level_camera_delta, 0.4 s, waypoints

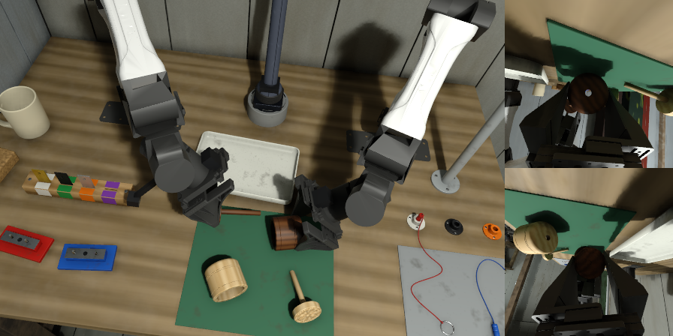R -42 665 367, 63 77 -10, -14 24 96, 49. L 126 707 352, -77 63 -7, 8 -1 -100, 64. Camera 741, 4 81 58, 100 -5 0

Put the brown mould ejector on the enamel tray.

R508482625512519500495 L500500500500500500495
